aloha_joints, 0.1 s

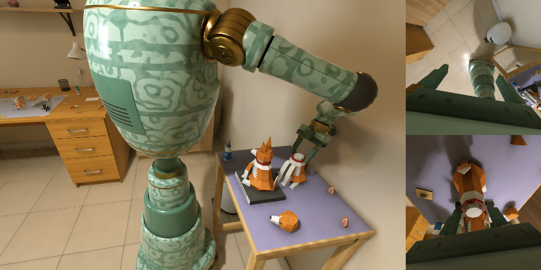R joints 43 68 -69 80 120 -96 65, 318 -458 128, -33 18 -93, -47 -88 0, 60. L joints 65 41 -50 103 136 -151 113, 454 242 365, 0 0 -100, 0 -100 0, 110. Torso joints 481. Base. Camera -434 -483 606, 70 48 -53, 58 -81 3
[1.134, 0.720, -0.878, 1.790, 2.372, -2.631, 1.975, 1.00, 0.743, 1.184, -1.197, 1.400, 2.088, -1.673, 1.129, 0.54, 0.481, 0.000, 0.000, 0.000]

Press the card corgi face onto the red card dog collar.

[1.134, 0.720, -0.878, 1.790, 2.372, -2.631, 1.975, 1.00, 0.751, 1.194, -1.197, 1.415, 2.096, -1.685, 1.141, 0.60, 0.481, 0.000, 0.000, 0.000]
